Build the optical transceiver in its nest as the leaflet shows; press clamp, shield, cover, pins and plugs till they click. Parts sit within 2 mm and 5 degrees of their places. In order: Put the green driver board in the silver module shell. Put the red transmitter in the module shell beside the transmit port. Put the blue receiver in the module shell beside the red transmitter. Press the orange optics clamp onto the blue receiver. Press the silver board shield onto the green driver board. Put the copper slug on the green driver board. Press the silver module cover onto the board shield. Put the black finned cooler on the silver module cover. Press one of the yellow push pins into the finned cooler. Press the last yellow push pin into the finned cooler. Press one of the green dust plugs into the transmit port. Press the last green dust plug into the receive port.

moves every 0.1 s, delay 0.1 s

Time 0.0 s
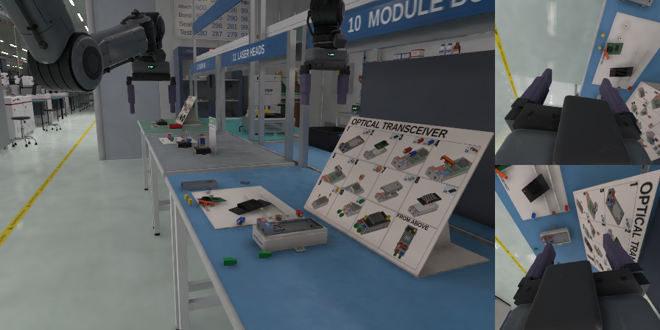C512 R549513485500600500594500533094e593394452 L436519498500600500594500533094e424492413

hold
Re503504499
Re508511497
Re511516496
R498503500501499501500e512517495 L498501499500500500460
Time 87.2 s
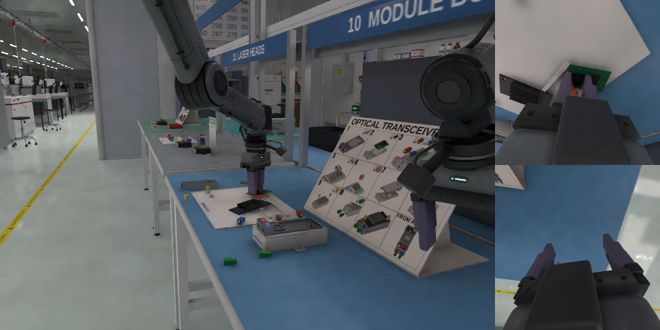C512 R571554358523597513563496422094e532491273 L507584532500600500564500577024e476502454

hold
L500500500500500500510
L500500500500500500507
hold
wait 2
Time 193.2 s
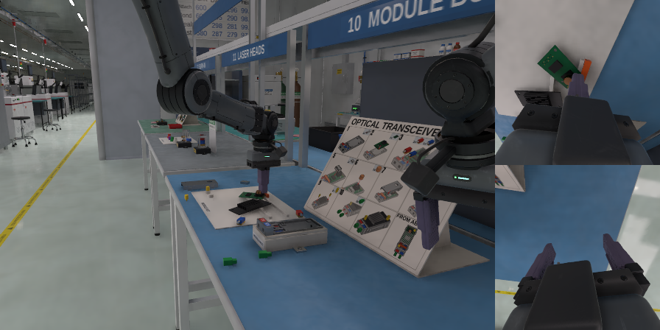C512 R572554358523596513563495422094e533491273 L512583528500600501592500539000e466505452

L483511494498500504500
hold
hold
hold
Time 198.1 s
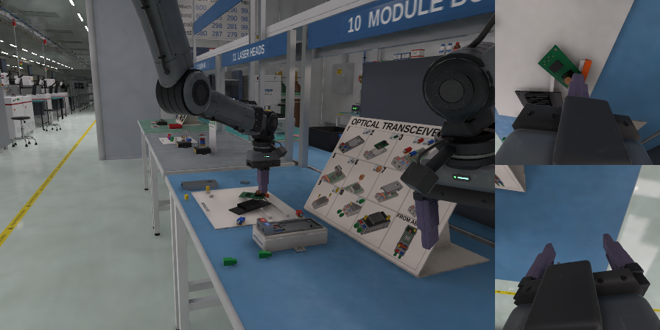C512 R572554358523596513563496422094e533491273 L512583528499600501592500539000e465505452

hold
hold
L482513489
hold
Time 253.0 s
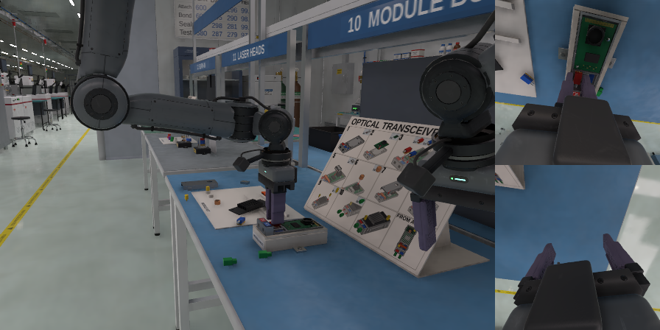C512 R571554358523597513563496422094e533491273 L516575449501600502535501406019e433509421

L482479524499480500511
L475486531500473500500
L472495534500469500500
L471503536500468500500
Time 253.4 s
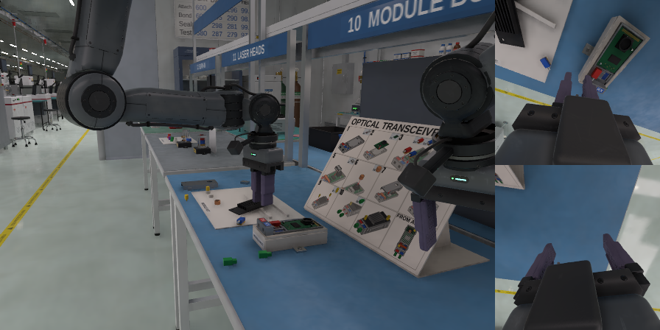C512 R571554357523597513563496422094e533491273 L506569461501600500567500426030e434508409

L474509534500469500500
L480518527500473500500
L487524518500480501500
L493522509500488501500
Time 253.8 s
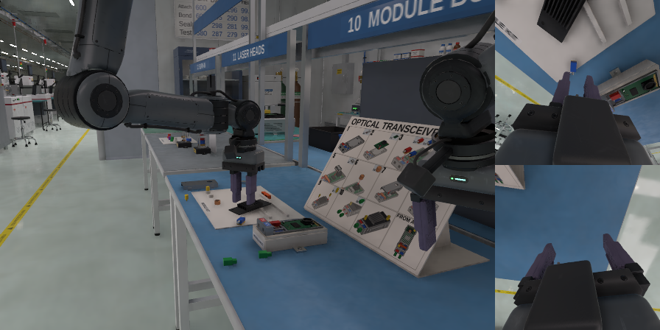C512 R571554357523597513563496422094e533491273 L497576473500600500591500458030e435508409

L498515503500495500500
L500508500
hold
L500501500
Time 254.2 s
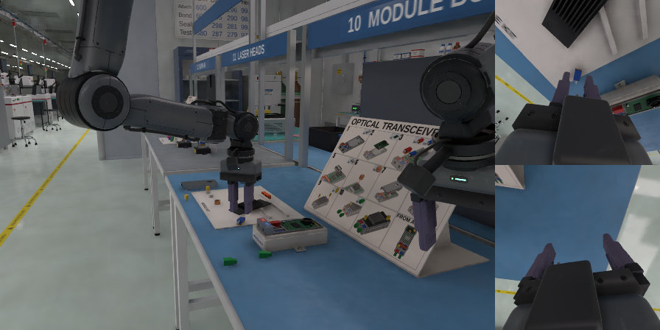C512 R571554357523597513563496422094e533491273 L496580474500600500593499462030e435508411

hold
hold
hold
L500502499501500501500
L500506499
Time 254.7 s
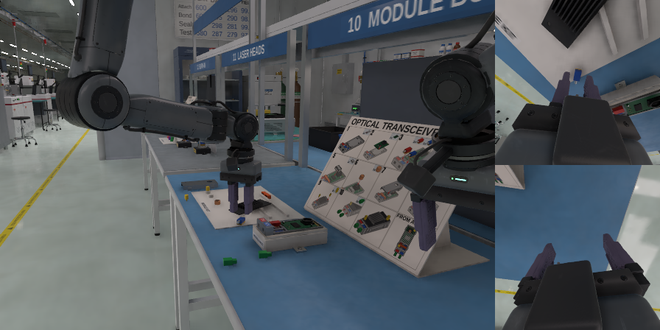C512 R571554357523597513563496422094e533491273 L497580474500600500593500462030e434508412

L500509499501500502500
L500510499502500502500
L500509500
L499506500500500501500
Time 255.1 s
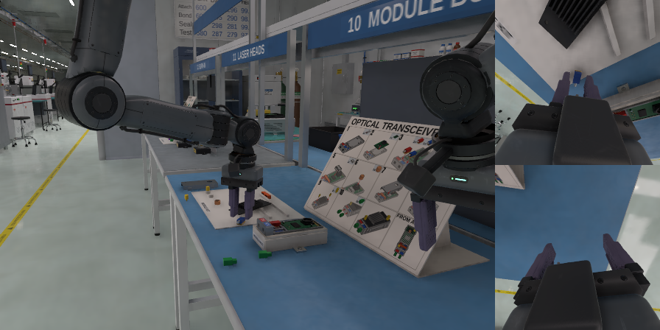C512 R571554358523597513563496422094e533491273 L496584473497600502593503462030e431508416

hold
hold
L500500500500500500470
hold
hold
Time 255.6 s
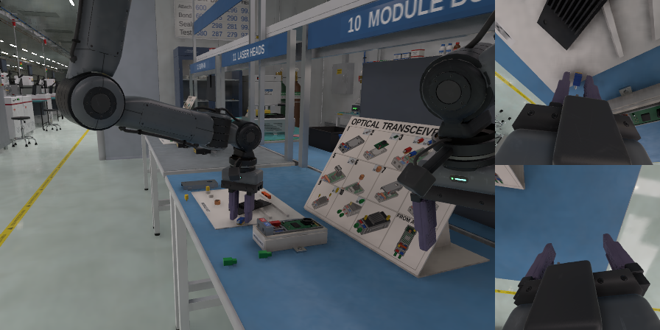C512 R571554357523597513563496422094e533491273 L496585473497600502593504462030e431508416

hold
hold
hold
hold
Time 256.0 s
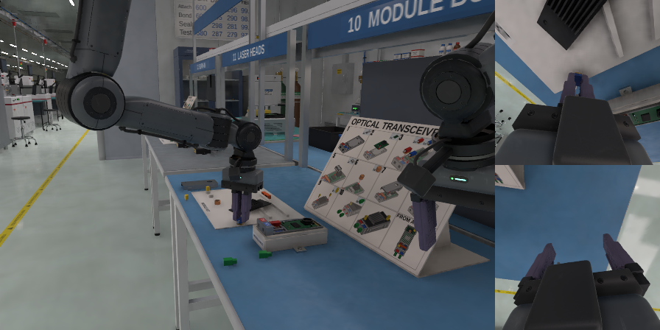C512 R571554357523597513563496422094e533491273 L496585473497600502593504462013e431508416

hold
L500494500
L500486499500501500500
L502475497500506500500
L506467492500513500500
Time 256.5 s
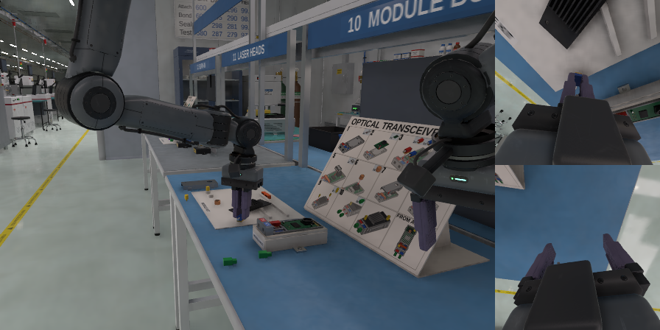C512 R571554358523597513563496422094e533491273 L496582473497600502592504462013e431508415

L513469482499520499500
L520477472499525499500
L525488466499527500500
L525496465499528500500
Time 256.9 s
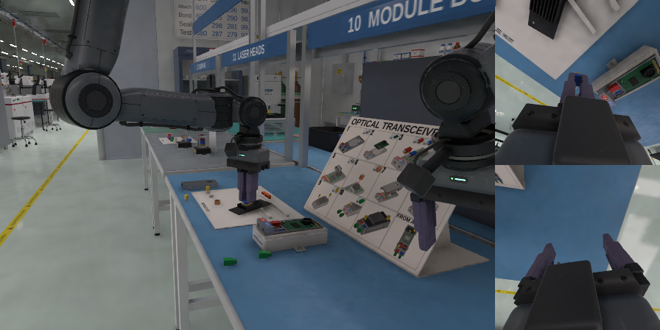C512 R571554357523597513563496422094e533491273 L503569463499600502575503433013e431507412

L526500464499527499500
L525501464499525499500
L522502469499520499500
L519503475499515499500
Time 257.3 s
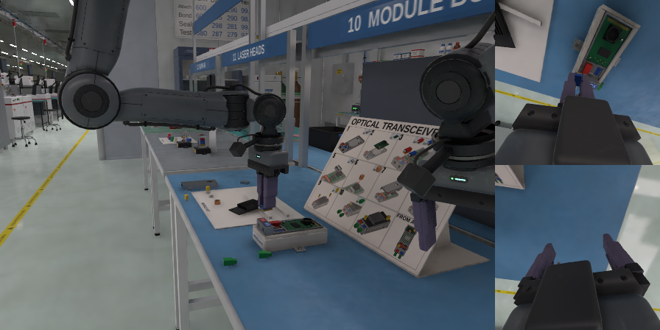C512 R571554357523597513563496422094e533491273 L514569448500600502543502410013e431508417

L512505484499509499500
L506507492500504500500
L502507497500502500500
L501507500
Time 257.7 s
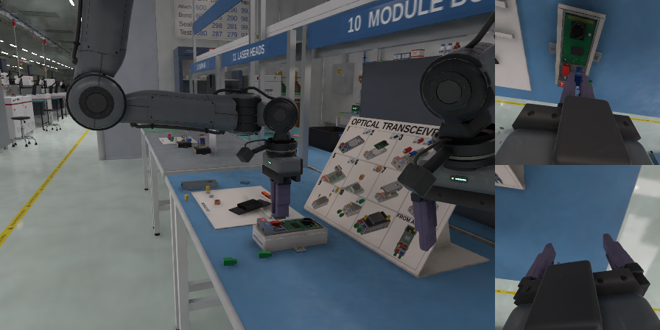C512 R571554357523597513563496422094e533491273 L519571442501600502532501405013e433509421

L500506500
L500504500
L500502500
L500501500
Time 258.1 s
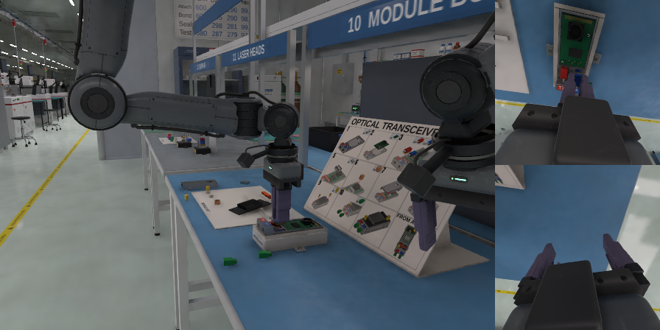C512 R571554357523597513563496422094e533491273 L519574442501600501532501405013e433509422

L500501500
hold
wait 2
L500501500
L500502500
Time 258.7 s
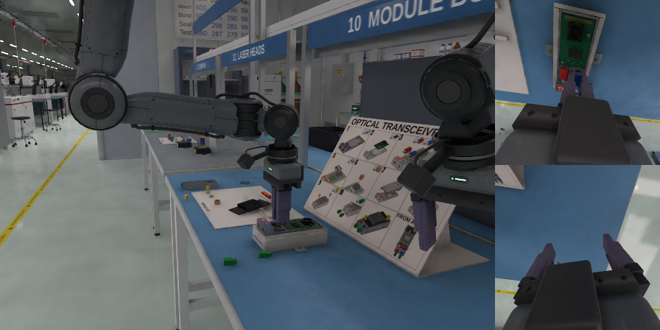C512 R571554357523597513563496422094e533491273 L519574442501600501532501405013e433509422

L500503500
L500504500
L500504500
L499504500
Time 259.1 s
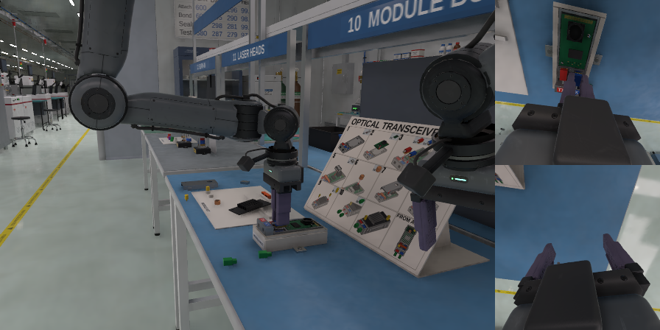C512 R571554357523597513563496422094e533491273 L519576442501600501532501405013e433509423

L499504499
L499504499
L500504500
L500504501
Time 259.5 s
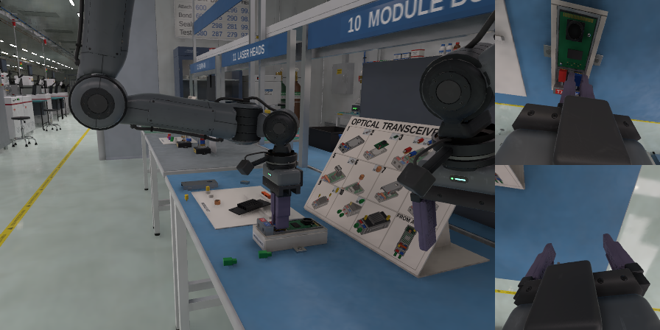C512 R571554357523597513563496422094e533491273 L519577442501600501532501405013e432509424

L500503500
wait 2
L500500500500500500510
L500500500500500500506
hold
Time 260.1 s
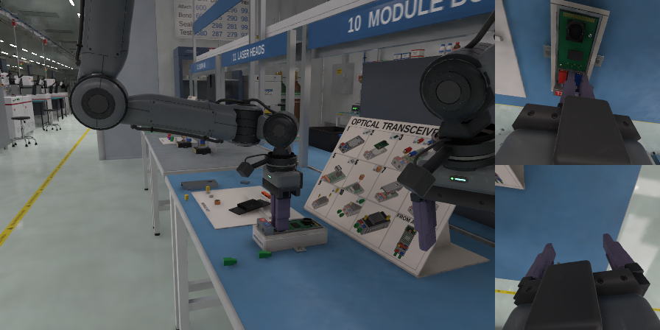C512 R571554357523597513563496422094e533491273 L519578442501600501532501405013e432509424

hold
hold
hold
hold
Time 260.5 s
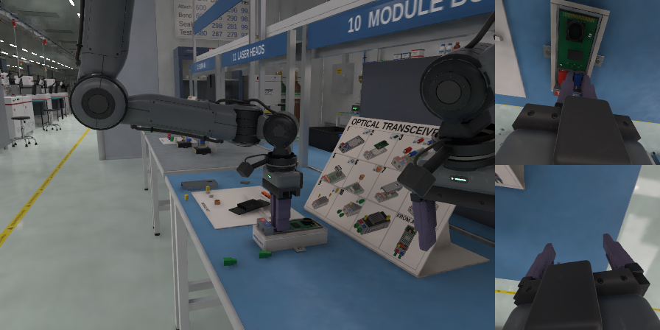C512 R571554357523597513563496422094e533491273 L519578442501600501532501405019e432509424

hold
L500493500
L500485503
L500480516
L500479532500499500540
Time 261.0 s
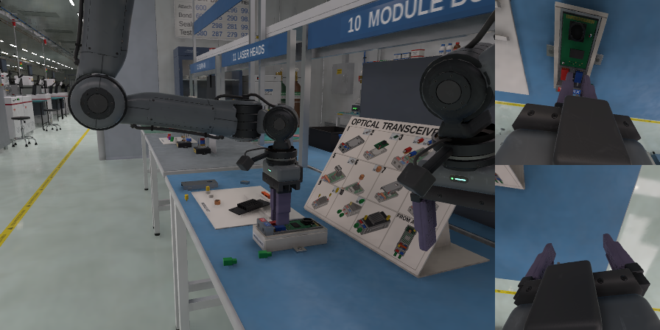C512 R571554357523597513563496422094e533491273 L519573445501600501532501405019e433509420

L499485547500499500540
L499494556500499500540
L499499560500499501540
L500499561500499501540
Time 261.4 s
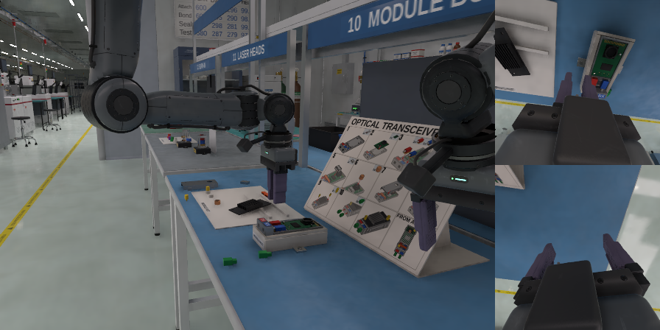C512 R571554357523597513563496422094e533491273 L518569464501600501533500406030e441510417

L500499561500498500528
L499500561
L499500562500499501500
L499500562500498501500
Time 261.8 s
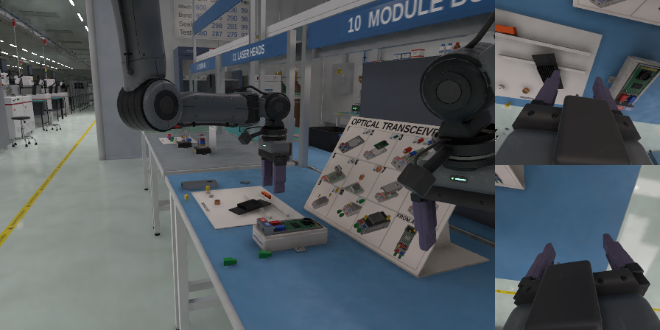C512 R571554357523597513563496422094e533491273 L517569494500600500535499406065e458510430

L500499562
L499500560501499500500e514488551
L499504559501499500500
L499509555
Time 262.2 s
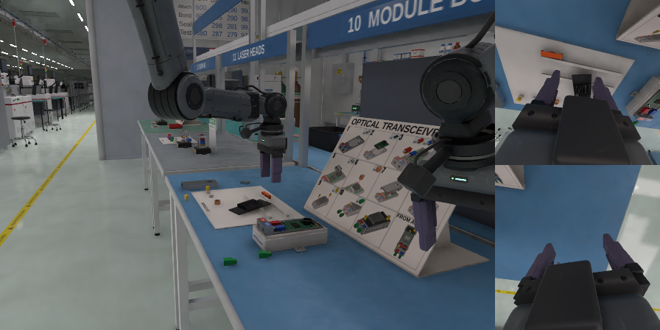C512 R571554357523597513563496422094e533491273 L517569518500600500537500407065e464507446

L500518540500499500500
L500525523
L499523509
L499516501
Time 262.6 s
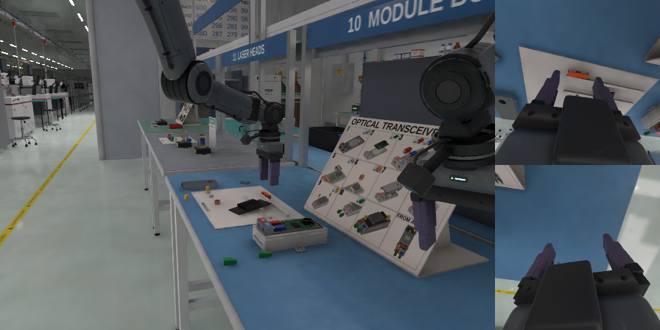C512 R571554358523597513563496423094e533491273 L517578534500600499538499407065e466498467

L500509499501500500500
hold
hold
hold
L500501499
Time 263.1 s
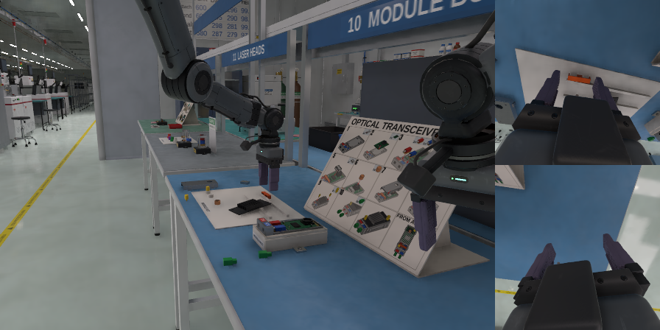C512 R571554357523597513563496422094e532491273 L517581533500600500538500407065e466498467

L501503498
L502505497
L501506498
L501505499
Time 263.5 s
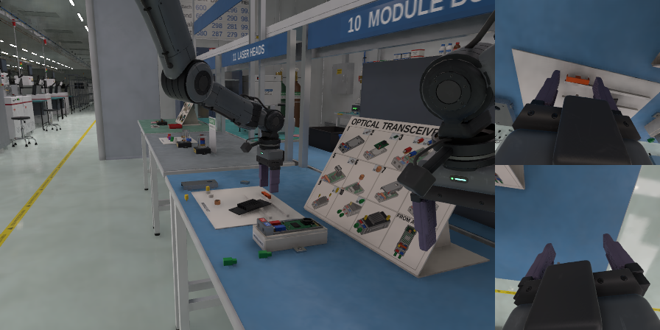C512 R571554357523597513563496422094e532491273 L517583532500600500538500407065e466498467

L501505499
L501505499
L500506499
L500505500
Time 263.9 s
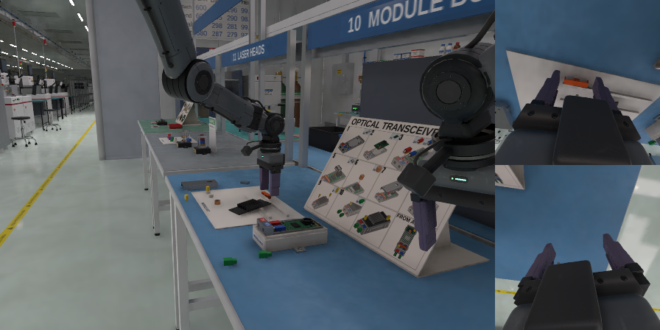C512 R571554357523597513563496422094e532491273 L517585532500600500538500407065e466498468

L500505500
L500504500
L500502500
L500501500
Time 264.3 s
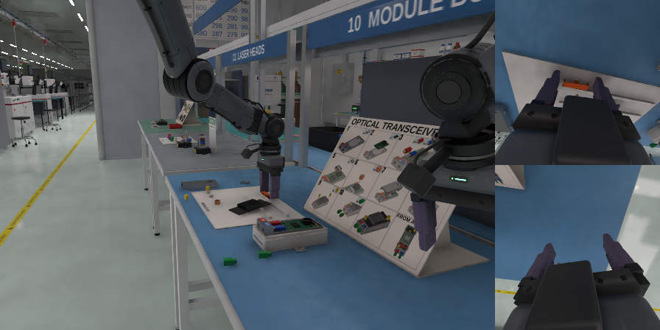C512 R571554357523597513563496422094e532491273 L518587532500600500538500407065e467497468

hold
L500500500500500499469
hold
L500500500500500500500
hold
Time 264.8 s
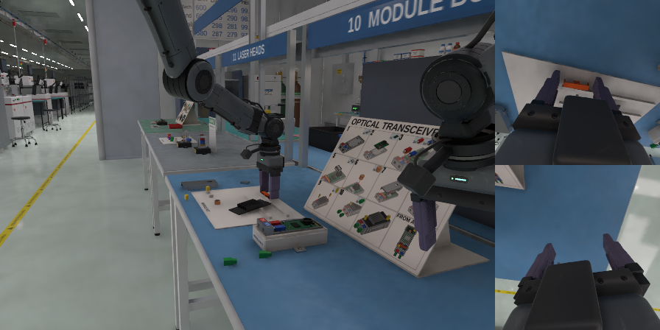C512 R571554357523597513563496422094e532491273 L517587532500600500538500407065e466497468

hold
hold
hold
hold
L500492500
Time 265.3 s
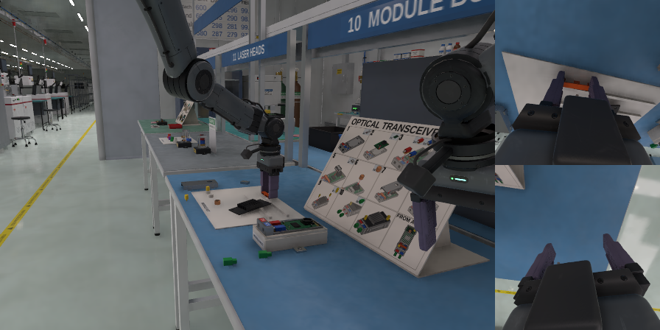C512 R571554357523597513563496422094e532491273 L518587532500600500538500407048e467497468

L500482499
L501469492
L501460481
L501467462500501500500
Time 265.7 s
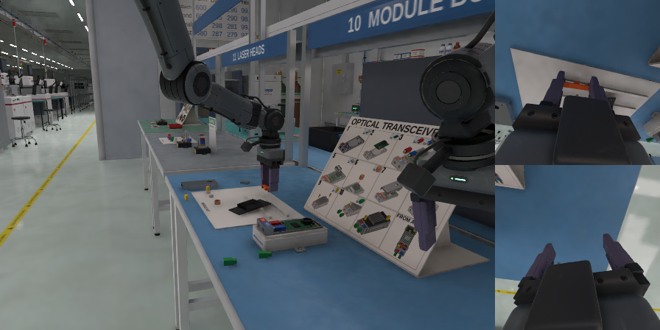C512 R571554358523597513563496422094e532491273 L518576530501600501538500407048e465502460

L501481445
L500493435499501501500
L501499434499502501500
L502501434
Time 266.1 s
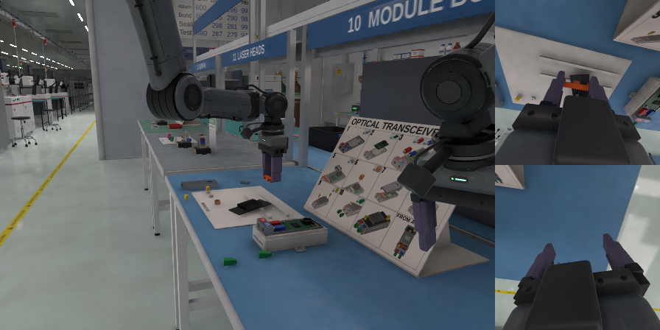C512 R571554357523597513563496422094e532491273 L518569510501600501537501407048e462508443

L502501434499501500500
L502501433499501500500
L502501434499501499500
L501501436499501499500
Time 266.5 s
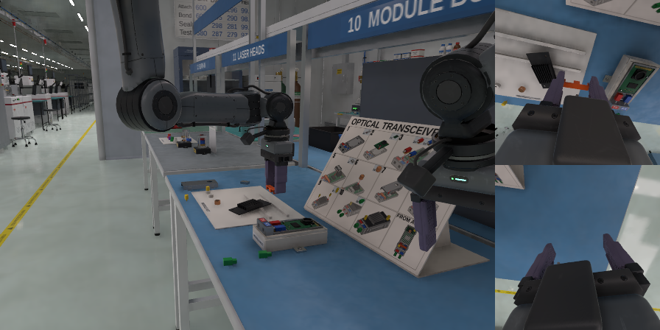C512 R571554357523597513563496422094e532491273 L519569477500600501535500406048e450511420

L501501438499502500500
L502503445
L501505456
L501508472
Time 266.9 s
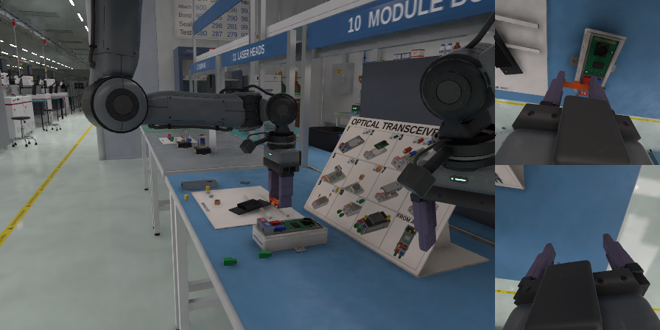C512 R571554357523597513563496422094e532491273 L520569452500600500533500406048e438510417

L501510487
L501509496
L500508499
L500506500
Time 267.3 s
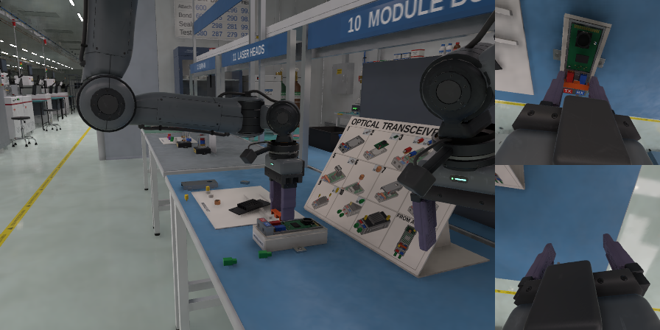C512 R571554358523597513563496422094e532491273 L520573446501600500533499406048e436509419

L500504501
L500502501
L500501500
L500501500
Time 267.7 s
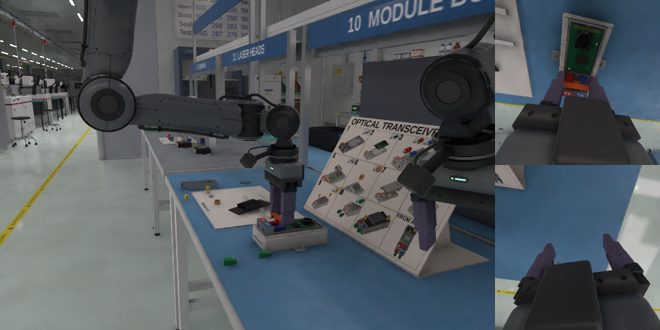C512 R571554357523597513563496422094e532491273 L520575446501600500533499406048e436510420

hold
hold
hold
L500502500
L499503499500501499500
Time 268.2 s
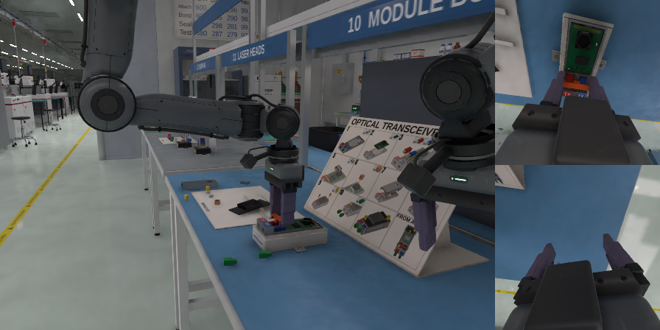C512 R571554357523597513563496422094e532491273 L520575446501600500533499406048e436510420

L499504500
L499505500
L501505500
L501505500
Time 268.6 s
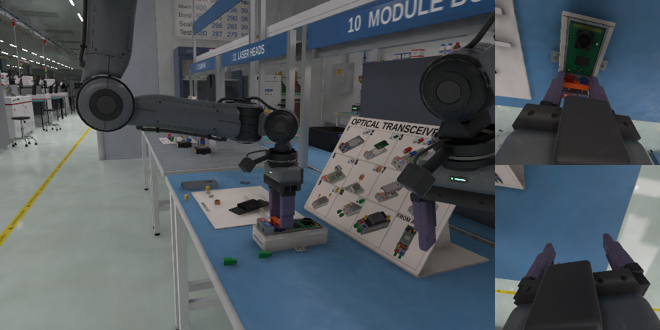C512 R571554357523597513563496422094e532491273 L520577446502600500532499405048e435509422

L500505500
L500505500
L500507500
L500508500
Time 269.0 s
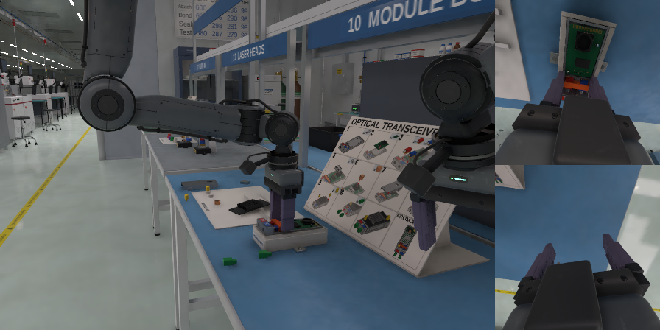C512 R571554358523597513563496422094e533491273 L520578446501600499532499405048e436509423

L499508500
L500508500
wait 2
L500504500
L500501500500500500510
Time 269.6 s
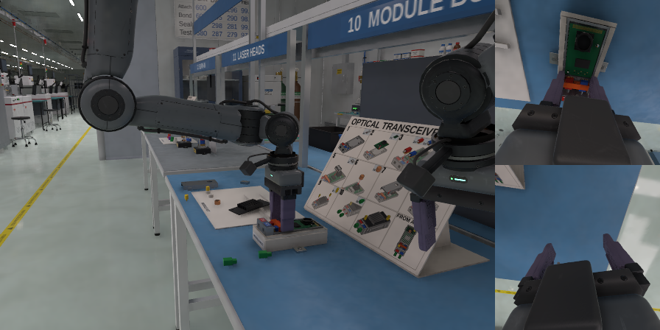C512 R571554358523597513563496422094e533491273 L520579446501600499532499405048e436510423

L500500500500500500507
hold
hold
hold
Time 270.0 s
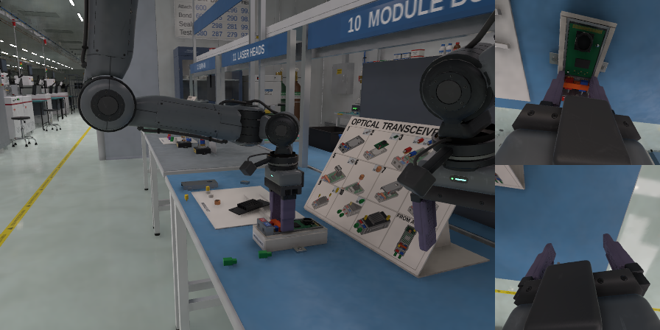C512 R571554357523597513563496422094e532491273 L520579446501600499532499405055e436510423

hold
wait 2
L500493500500501500500
L499484502500502500500
L497479516502506499500
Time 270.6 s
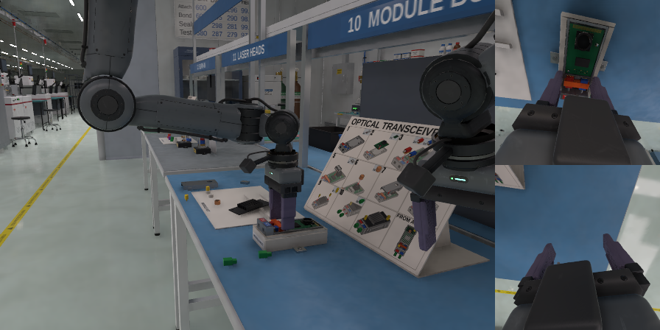C512 R571554358523597513563496422094e532491273 L520575446501600499531499405055e436509420

L495478532503512499490
L493484547504518499500
L493493555505522499500
L492498558506525499500
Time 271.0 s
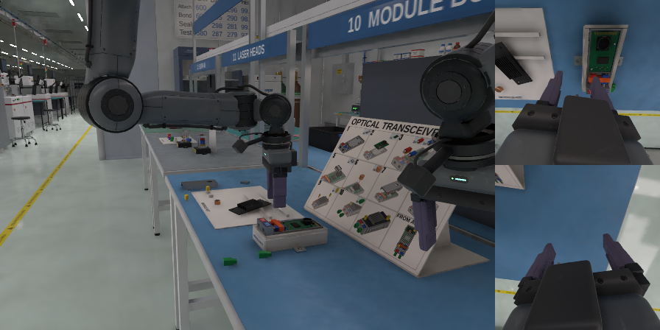C512 R571554357523597513563496422094e532491273 L517569465504600505506504400055e441510419

L491500558507526500500
L491500556508527500500
L492499554508528501500e493495547
L492499553508528502500e487491554
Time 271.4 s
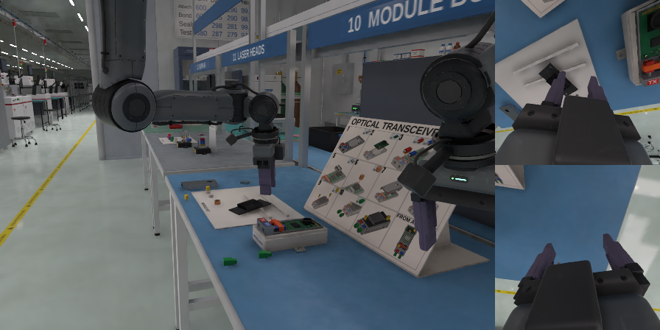C512 R571554357523596513563496422094e533491273 L514569487507599512470514406045e441510430

L492499553509529502500e481486557
L491500551509529502500e478481555
L492499550509528503500
L493499550509528504500
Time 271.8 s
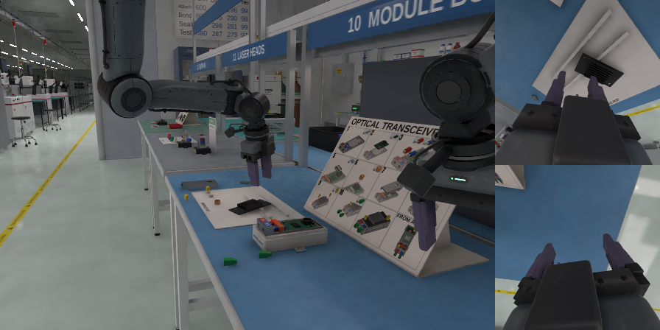C512 R571554358523597513563496422094e532491273 L509568512511597523428524434045e432501460

L493499551510529504500
L492499552510528505500
L492499552510527506500
L493499552510527506500
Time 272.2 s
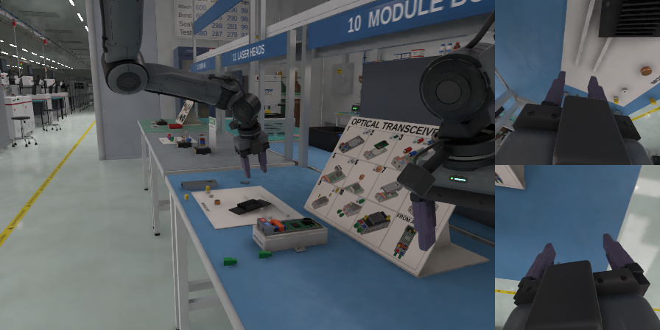C512 R571554358523597513563496422094e532491273 L506568535514594532406523474045e428489477

L492499552510526506500
L492499554511525507500
L492500556511524507500
L492504555510522507500
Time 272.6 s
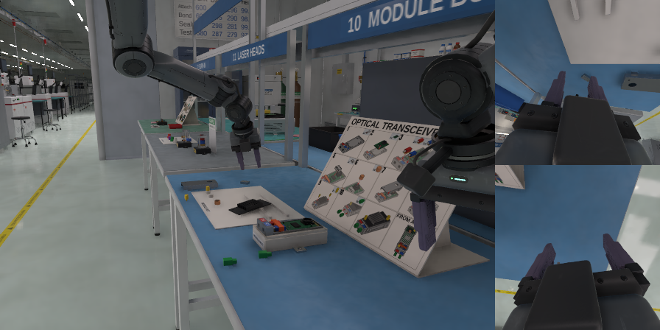C512 R571554357523597513563496422094e532491273 L503568556518590539402515511045e430482486

L492510552509520507500
L495520538507516506500
L499527522506511504500
L501525508504506502500
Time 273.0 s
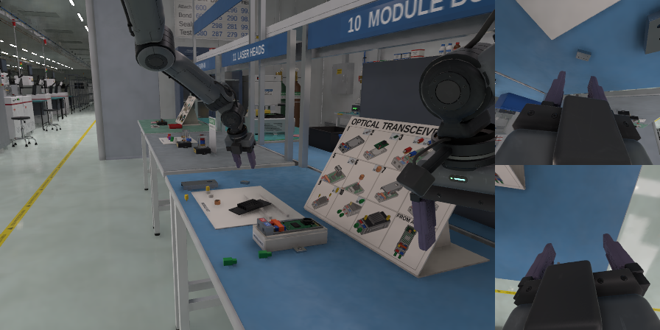C512 R571554358523596513563496422094e532491273 L499574577521587544408502538045e442478492

L501518501501503501500
L501510499
hold
hold
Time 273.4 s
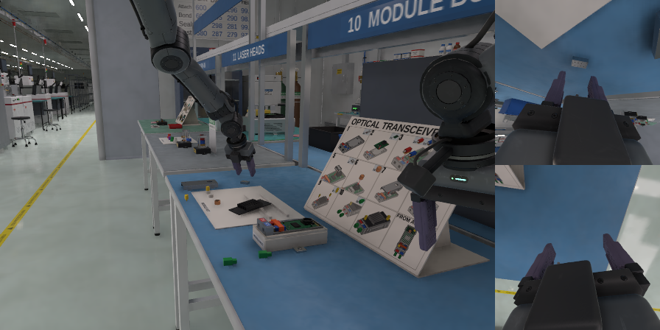C512 R571554358523597513563496422094e532491273 L499580578521587545409500542045e452479492

hold
hold
hold
L500504499
L499507498501500500500
